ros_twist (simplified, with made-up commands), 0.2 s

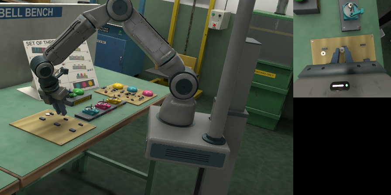R 526 40 38, -29 -37 -88, -89 44 10, 17. Base. Camera 225 1330 595, -2 -95 -32, -99 -3 15

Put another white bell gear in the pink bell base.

twist: {linear: {x: -0.043, y: -0.066, z: 0.115}, angular: {x: 0.17, y: -0.14, z: 0.00}}
gripper: {position: 0.010}
cmd_vel: {linear: {x: 0.000, y: 0.000}, angular: {z: 0.00}}
